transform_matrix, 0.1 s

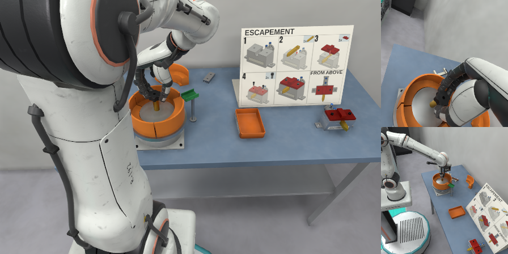R 511 39 1042, 0 2 -100, 41 91 1, 30, tips 22 41 176, 33 92 178, 9 91 177, -15 61 80, -31 59 72. Base. Camera -69 -130 1538, 67 7 -74, 8 -100 -1
matrix: -0.914 0.406 -0.004 0.511 0.406 0.914 0.017 0.039 0.011 0.014 -1.000 1.042; gripper: 0.030; thumb: 0.022 0.041 0.176; index: 0.033 0.092 0.178; middle: 0.009 0.091 0.177; ring: -0.015 0.061 0.080; little: -0.031 0.059 0.072
base: 0.000 0.000 0.000

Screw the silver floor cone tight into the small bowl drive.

matrix: -0.914 0.406 -0.004 0.511 0.406 0.914 0.018 0.038 0.011 0.015 -1.000 1.035; gripper: 0.015; thumb: 0.025 0.075 0.165; index: 0.030 0.071 0.171; middle: 0.008 0.075 0.170; ring: -0.014 0.060 0.080; little: -0.030 0.059 0.072
